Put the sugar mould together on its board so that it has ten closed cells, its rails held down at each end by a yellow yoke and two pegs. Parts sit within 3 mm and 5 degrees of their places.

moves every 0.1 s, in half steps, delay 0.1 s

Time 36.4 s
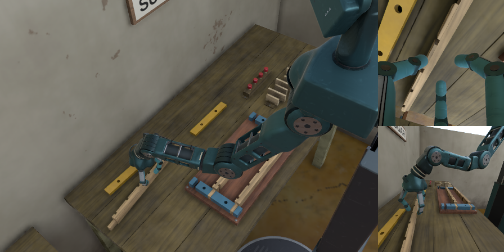C550 R435799437501600500582499442048t500468653i528516652m472516652e511735406

R498516498
hold
hold
hold
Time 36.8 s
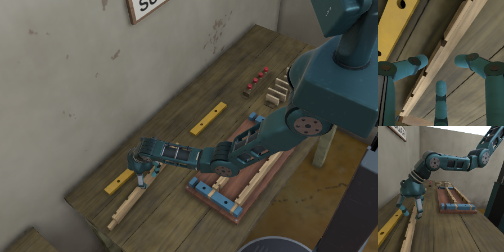C550 R433802437500600500583499444048t500468653i528516652m472516652e510734407

R500508502
R502516502
R502526502
R500530500502500502500
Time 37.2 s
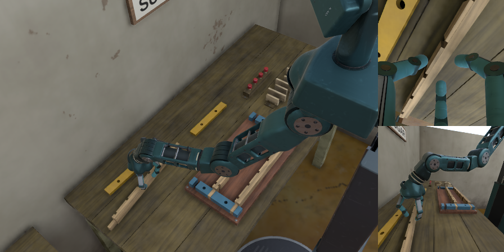C550 R434804437500600500583500444048t500468653i528516652m472516652e510734407

R500526500
R500518500
hold
hold
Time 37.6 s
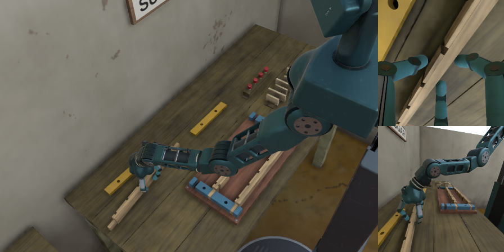C550 R434810437499600500583501444048t500468653i528516652m472516652e509733407

hold
Rt500506500i495497500m505497500
Rt500512500i490495500m510494500
Rt500508500i493496500m507496500
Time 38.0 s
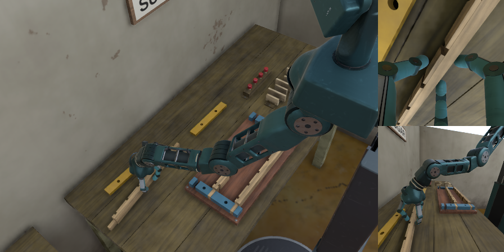C550 R434810437499600500583501444042t500471653i526515652m475515653e509733407

Rt500505498i494496498m506496498
Rt500510495i488493494m512493494
Rt500516493i482489490m519489490
R498496500t500516493
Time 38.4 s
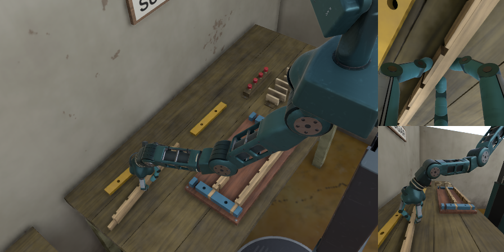C550 R434810437499600500583501444026t500477652i518510651m483510651e509733407

R500488500t500517492i488492494m513492493
R500478500t500517492i487493493m513492492
R500468500
R500464500
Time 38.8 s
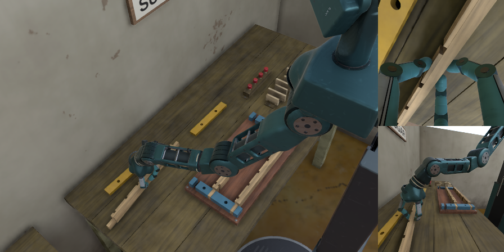C550 R434807437499600500583501444021t500476653i514508649m486508650e509734407

R500474500
R500486500
R500494500i489493494m511493494
hold
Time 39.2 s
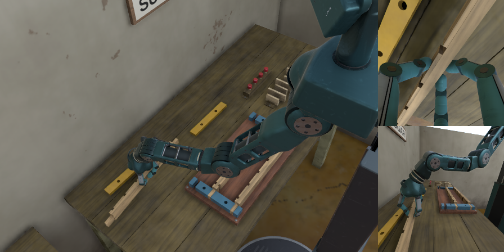C550 R433802437499600500583501444021t500476653i513508649m487508649e510735407

hold
R500486500
R502470500
R508448502500504500500
